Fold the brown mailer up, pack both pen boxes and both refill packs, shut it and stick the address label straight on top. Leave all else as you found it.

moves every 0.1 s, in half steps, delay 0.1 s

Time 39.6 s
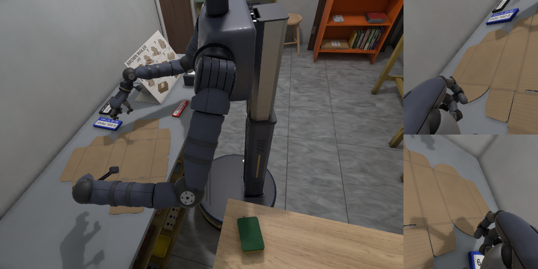C547 R375686456491599490431486429030t516516607i516578608m506544574r490540566l479540559e463653516 L377686350490599510571514431030t516485607i516422607m506457574r490460566l478461560e475648324

hold
hold
hold
R478540478500488500500 L478540520500512500500
R457580457500478500500 L455580541500522500500
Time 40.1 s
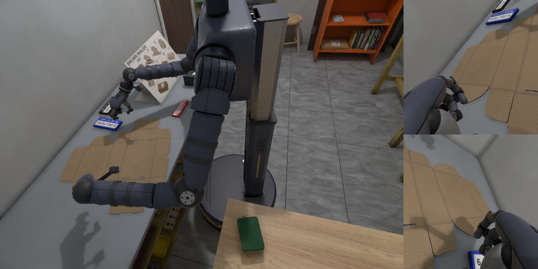C547 R375686456491599490431487429030t516516607i516578608m506544574r490540566l479540559e464655514 L377686350490599510571514431030t516485607i516422607m506457574r490460566l478461560e475648324

R453590455500476500500 L451590545500522500500
R463580465500482500500 L461580533500518500500
R482560482500490502500 L482558520500512500500
R496538494 L496536508
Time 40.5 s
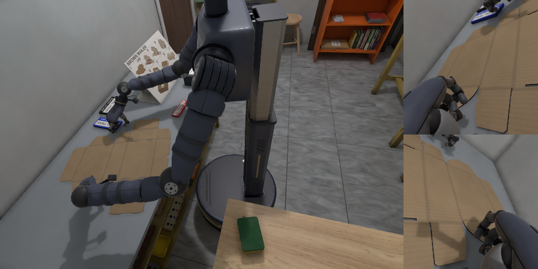C547 R366705447493599489444487419030t516516607i516578608m506544574r490540566l479540559e454652502 L367705359493599512559514420030t516485607i516422607m506457574r490460566l478461560e459649337

R500518500 L502518500
R500506500
Lt501500500
Rt500499500
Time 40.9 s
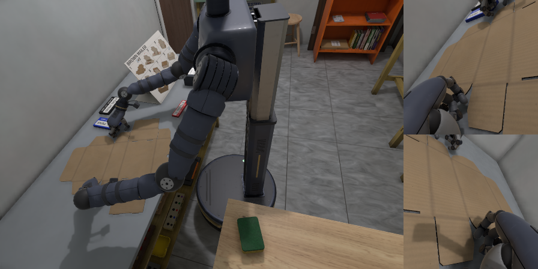C547 R366708447492599489444486418030t516516607i516578608m506544574r490540566l479540559e453652501 L367708359492599512558514420030t515485607i516422607m506457574r490460566l478461560e459649338

Rt499499500
R500504494 L502506506
R500504488 L502504514
R500504484 L500504518
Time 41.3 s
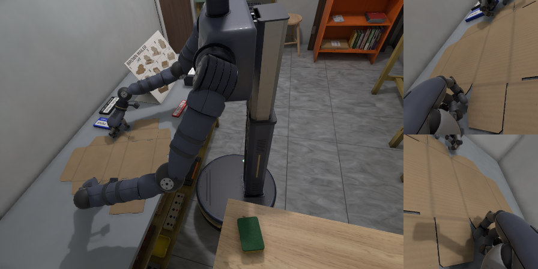C547 R366708446492599489444486418031t515515607i516578608m506544574r490540566l479540559e453652500 L367708360492599511558514420030t516484607i516422607m506457574r490460566l478461560e459649338

R500500484t501500500 L500502516t501500500
R500492488 L502494512
R500484492 L502486510502500502500
R502474490496500502500t503502499 L500474510
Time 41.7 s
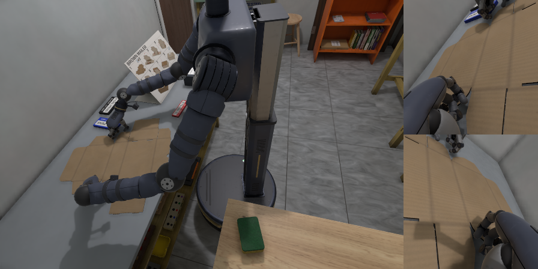C547 R365707444492599489444487418032t514514608i516578608m506544574r490540566l479540559e453652500 L367707362492599511558514420031t514486608i516422607m506457574r490460566l478461560e459650338

R502468488 L500468512504498502500t503498499
R502464482496500502500t504503499 L502464518t503497499
R500462476 L502464524504500500500
R503462466496500500500t505503498 L501464534506500502500t504497498
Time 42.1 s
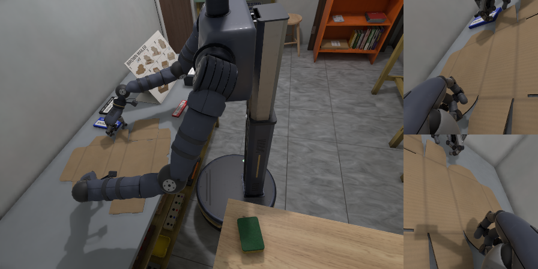C547 R366699442490599488445484418032t514514608i516578608m506544574r490540566l479540559e453652501 L367699364490599512558516420031t514486608i516422607m506457574r490460566l478461560e461649336

R503464458494500502500t505504498 L499466540t505497498
R503472450 L499474548506500500500t505497498
R501484448496502500500 L499482554506500500500t504498499
R501494446496502500500 L499494556506498500500
